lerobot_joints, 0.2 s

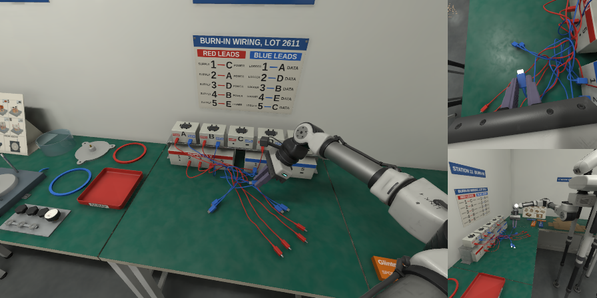R joints 67 97 -96 97 128 -72 -75, 726 -48 149, -7 54 -84, 99 14 1, 16. Torso joints 654. Base. Head 7 39. Camera 255 11 657, 77 10 -63, 13 -99 0
{"j1.pos": 66.9, "j2.pos": 96.7, "j3.pos": -95.7, "j4.pos": 97.2, "j5.pos": 127.9, "j6.pos": -72.5, "j7.pos": -75.1, "grip.pos": 14, "t1.pos": 653.9, "forward.pos": 0.0, "left.pos": 0.0, "turn_left.pos": 0.0, "pan.pos": 7.2, "tilt.pos": 38.7}

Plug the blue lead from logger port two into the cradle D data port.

{"j1.pos": 70.5, "j2.pos": 99.9, "j3.pos": -97.2, "j4.pos": 100.4, "j5.pos": 126.5, "j6.pos": -61.0, "j7.pos": -58.7, "grip.pos": 0, "t1.pos": 654.6, "forward.pos": 0.1, "left.pos": 0.0, "turn_left.pos": 0.0, "pan.pos": 7.2, "tilt.pos": 38.7}
